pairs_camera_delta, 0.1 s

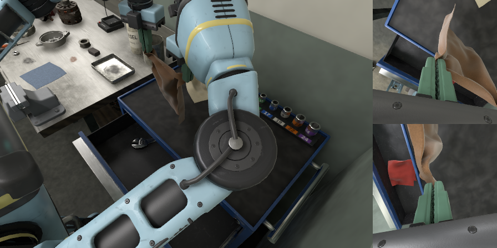R 4 -126 559, -7 59 81, 73 -52 44, 2. L -117 -230 636, -1 62 78, 90 35 -27, 2. Base. Camera 761, 1 -63 -78

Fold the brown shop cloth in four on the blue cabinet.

R: position x=+0 y=+1 z=+1 rotation rx=+0.0 ry=-0.1 rz=-0.1 grip=-2 | L: position x=+0 y=+1 z=+1 rotation rx=+0.1 ry=-4.4 rz=-5.5 grip=-2 | base forward=+0 left=+0 turn_left=+0.0
